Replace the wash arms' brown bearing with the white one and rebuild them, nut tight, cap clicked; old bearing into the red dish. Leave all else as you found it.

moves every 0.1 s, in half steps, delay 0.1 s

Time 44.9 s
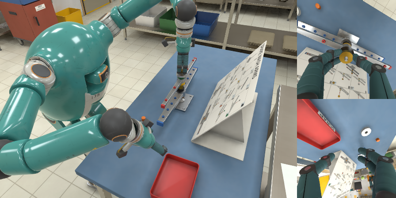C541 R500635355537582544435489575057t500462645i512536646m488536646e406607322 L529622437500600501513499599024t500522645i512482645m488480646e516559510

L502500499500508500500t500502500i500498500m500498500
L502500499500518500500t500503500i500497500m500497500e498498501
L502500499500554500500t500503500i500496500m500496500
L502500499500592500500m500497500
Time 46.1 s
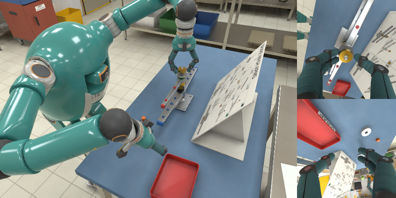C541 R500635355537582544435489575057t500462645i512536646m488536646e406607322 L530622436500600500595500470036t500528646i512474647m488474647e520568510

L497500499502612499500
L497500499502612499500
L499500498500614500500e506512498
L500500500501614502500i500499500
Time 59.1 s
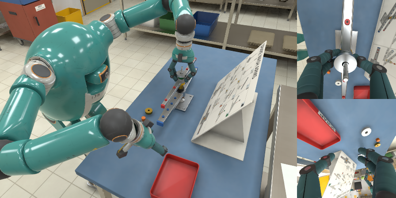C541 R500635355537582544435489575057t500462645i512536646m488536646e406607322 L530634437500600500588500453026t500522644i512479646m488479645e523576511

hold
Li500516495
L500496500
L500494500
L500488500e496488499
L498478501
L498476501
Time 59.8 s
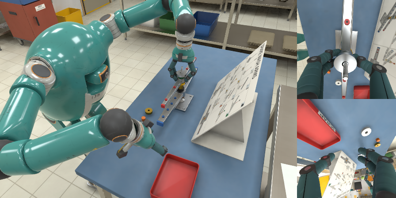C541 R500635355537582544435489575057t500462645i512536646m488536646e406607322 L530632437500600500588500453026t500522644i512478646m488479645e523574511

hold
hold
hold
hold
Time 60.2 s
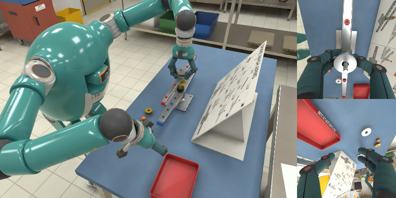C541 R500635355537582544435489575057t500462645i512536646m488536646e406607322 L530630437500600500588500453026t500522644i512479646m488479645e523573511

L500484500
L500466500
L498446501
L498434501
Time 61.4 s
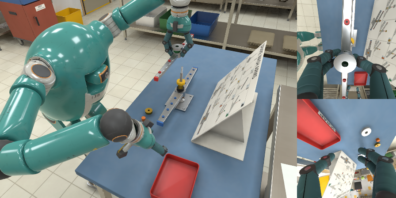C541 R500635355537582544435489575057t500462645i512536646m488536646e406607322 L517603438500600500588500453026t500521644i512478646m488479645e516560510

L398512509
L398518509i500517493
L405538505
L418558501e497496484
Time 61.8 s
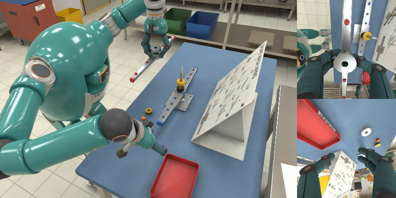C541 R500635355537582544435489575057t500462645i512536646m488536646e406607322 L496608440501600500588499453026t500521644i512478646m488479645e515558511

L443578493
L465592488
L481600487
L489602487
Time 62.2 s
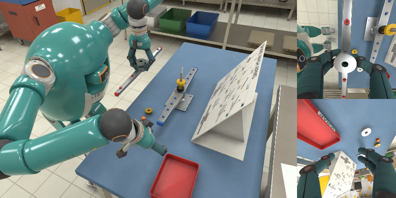C541 R500635355537582544435489575057t500462645i512536646m488536646e406607322 L486627438500600500588500453026t500521644i512478646m488479645e518563505

L493602485
L494598487e514538466
L498592492
L499582496
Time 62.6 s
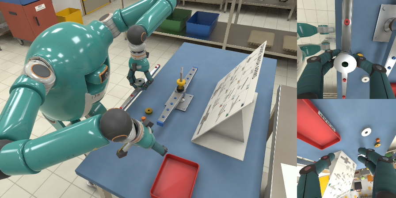C541 R500635355537582544435489575057t500462645i512536646m488536646e406607322 L485646435500600500588500453026t500521644i512478646m488479645e521572497

L500566500
L500546500
L500528500
L500518500
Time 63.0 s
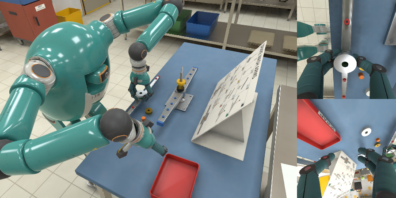C541 R500635355537582544435489575057t500462645i512536646m488536646e406607322 L485660435500600500588500453026t500521644i512478646m488479645e523579494

L500514500
L500512500
L500506500
hold
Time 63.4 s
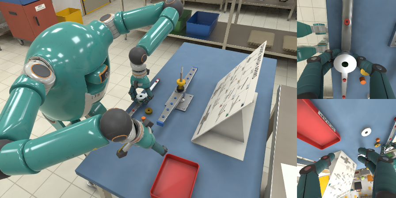C541 R500635355537582544435489575057t500462645i512536646m488536646e406607322 L485663435500600500588500453026t500521644i512478646m488479645e524580494

hold
L500502500t500489497i500509498m500508498
L500502500500498500500t500499500i500501500m500501500
Lt500501500i500499500m500498500
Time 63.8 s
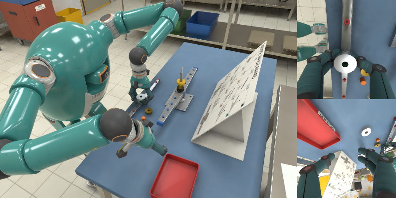C541 R500635355537582544435489575057t500462645i512536646m488536646e406607322 L485663435500600500588500453027t500522645i512478646m488478646e524580494

Lt500502500i500497500m500497500
Lt500503500i500496500m500496500
L500498500t500509500i500492500m500492500
L500488500t500517500i500484500m500484500
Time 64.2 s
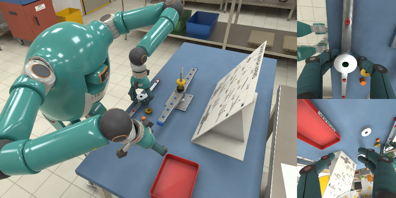C541 R500635355537582544435489575057t500462645i512536646m488536646e406607322 L485663435500600500589500454036t500527645i512474646m488474646e524580494

L500474500t500517500i500483500m500484500
L498454501
L501436502i500494500m500494500e488460516
L509430508e488456529
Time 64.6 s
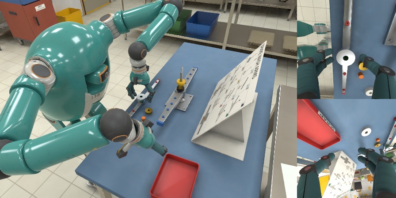C541 R500635355537582544435489575057t500462645i512536646m488536646e406607322 L485654435500600500589500454068t500543645i512458646m488459646e522575496

L520432517496500501500
L537450532486500509500
L552468546475500514500
L567478559470500518500
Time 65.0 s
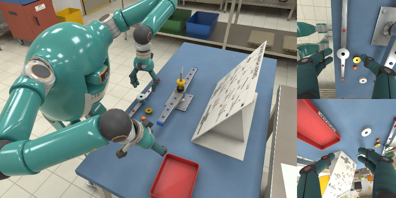C541 R500635355537582544435489575057t500462645i512536646m488536646e406607322 L494642443493599487589500454069t500544645i512457646m488458646e522573516

L578480566468500519500
L581482569466500517500
L579484565466502517500
L573486550468502517500
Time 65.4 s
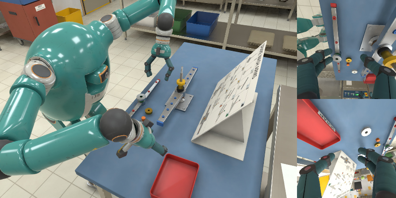C541 R500635356537582544435489575057t500462645i512536646m488536646e406607322 L511638456480591463588500453069t500544645i512457646m488458646e514581549

L569492533471500515500
L575496505482500510500e495506510
L582502480
L578510454
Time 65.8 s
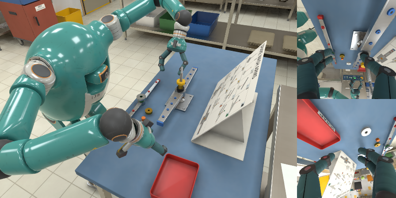C541 R500635356537582544435489575057t500462645i512536646m488536646e406607322 L525637457475584453588500453069t500544645i512457646m488458646e512583553

L563522442
L535534439501500497500
L507544441
L488544449
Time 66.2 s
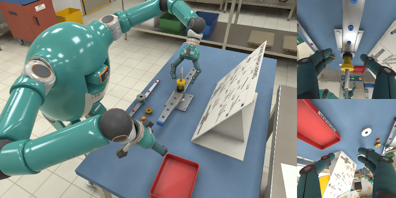C541 R500635355537582544435489575057t500462645i512536646m488536646e406607322 L533645443475585454588501453069t500544645i512457646m488458646e520587540

L482538462
L485528473
L490518482
L495510491
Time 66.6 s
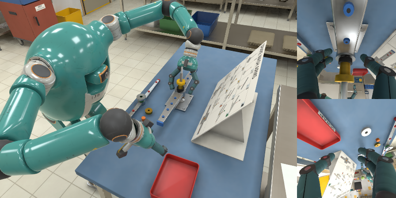C541 R500635355537582544435489575057t500462645i512536646m488536646e406607322 L530651438475585453588500453069t500544645i512457646m488458646e523590535

hold
hold
hold
L498498501t500491500i500509500m500509500
Lt500488500i500512500m500512500
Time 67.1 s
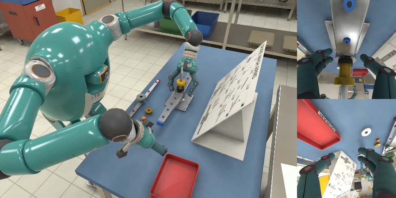C541 R500635355537582544435489575057t500462645i512536646m488536646e406607322 L530651437475585453588500453061t500540645i512461646m488461646e523590535

Lt500488500i500512500m500512500
L500498500t500489500i500512500m500512500
L500496500t500496500i500503500m500502500
L500492500t500487496i500509498m500508498
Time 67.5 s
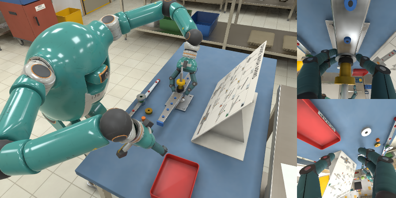C541 R500635355537582544435489575057t500462645i512536646m488536646e406607322 L530650438475585453588500453044t500531646i512470647m488470646e523590535

L500482500t500475491i500518495m500517495
L500476500t500469487i500523492m500523493
L500480500i500523493
L498490501t500469487i500525492m500525492
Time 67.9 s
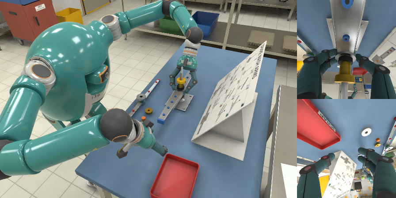C541 R500635355537582544435489575057t500462645i512536646m488536646e406607322 L530647437475585453588500453040t500528645i512471646m488472646e522589535

L499492503
hold
Li500525492
L498484501
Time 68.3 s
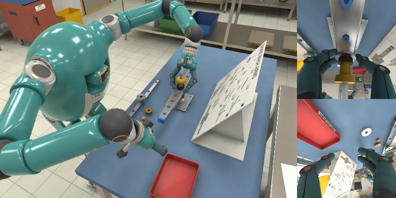C541 R500635355537582544435489575057t500462645i512536646m488536646e406607322 L530646437475585453588500453040t500529645i512471646m488472646e522589535

L498466501
L501446502e492474502
L501432502
L499426503
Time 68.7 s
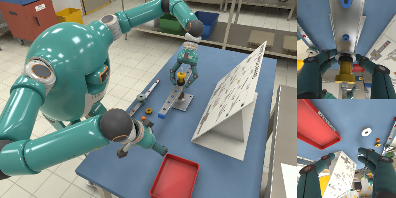C541 R500635355537582544435489575057t500462645i512536646m488536646e406608322 L530637437475585454588500453040t500528645i512471646m488472646e521584535

L499424503
L498424501
L498424501
L498426501
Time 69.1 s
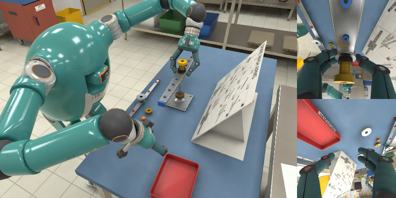C541 R500635355537582544435489575057t500462645i512536646m488536646e406607322 L530621438475585453588500453040t500528645i512471646m488472646e520579534

L500426500
L500426500e493470490
L499430504
L495444525
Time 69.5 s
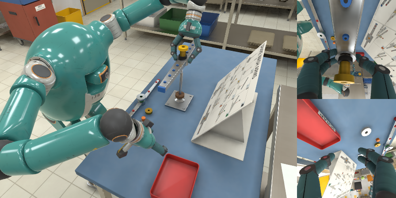C541 R500635355537582544435489575057t500462645i512536646m488536646e406607322 L530606438475585453588500453040t500528645i512471646m488472646e519574533

L492462547
L488482573
L485500591
L484512602
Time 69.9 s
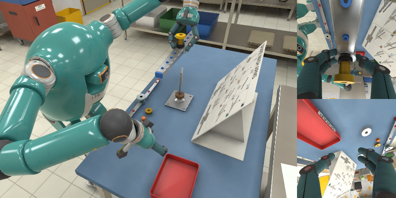C541 R500635355537582544435489575057t500462645i512536646m488536646e406607322 L527602452476585453588500453040t500528645i512471646m488472646e514574544

L484518602
L489534596
R501500502 L496552587
R502502514 L503572570
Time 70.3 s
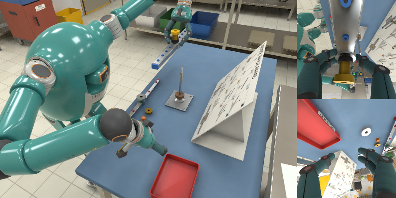C541 R500635356537582544435489575057t500462645i512536646m488536646e406607322 L525612475476585453588500453040t500528645i512471646m488472646e502578562

R505506530500498500500 L508586552
R509512556500496500500 L512596538
R513516580500494500500 L514598531500500500500
R515518594500494500500 L515600529
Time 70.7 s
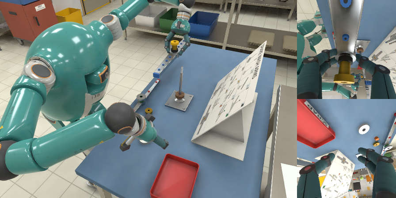C541 R501637367536582545433489573057t500462645i512536646m488536646e411610323 L527630482475585453588500453040t500528645i512471646m488472646e497582568

R514520598500494500500 L514598525
R517518600500492500500e555514516 L510594518
R517518600500492500500e559512519 L506586511
R518520601500494500500e562516524 L502568506
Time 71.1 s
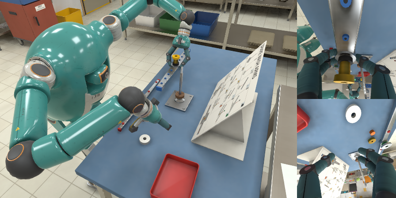C541 R505641389533582547429489569057t500462645i512536646m488536646e422613326 L529651486475585453588500453040t500528645i512471646m488472646e498585569

R518520601500494500500 L501546502
R520520596500492500500 L500528500
R526520588500492500500 L500518500
R534520581 L500514500
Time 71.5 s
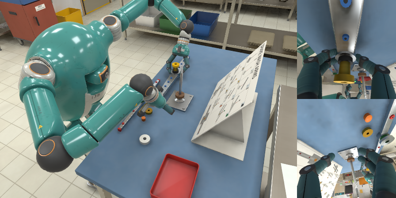C541 R509645410530582548425489565057t500462645i512536646m488536646e437618334 L529659486475585453588500453040t500528645i512471646m488472646e499586568

R541520575 L500512500
R545518568 L500506500
R545518557
R537514543
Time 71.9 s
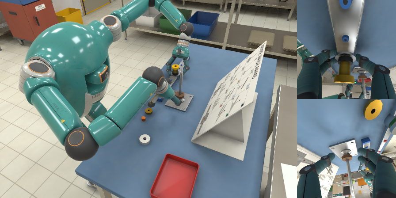C541 R519650425530582549425489565057t500462645i512536646m488536646e450621344 L529661486475585453588500453040t500528645i512471646m488472646e500587568

R526508528
R512504513
hold
hold
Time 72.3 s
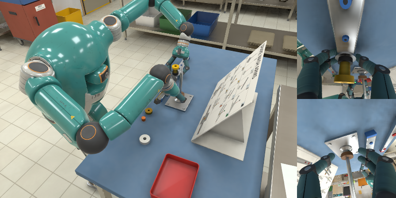C541 R522651428530582549425489565057t500462645i512536646m488536646e454621348 L529661486475585453588500453040t500528645i512471646m488472646e500587568

R504504507t500501500 Lt500470489
R511508513t500504500i500497500m500497500
R515510522t500501500i500500501m500500501
R519512527i500499500m500499500
R522510529e521496525
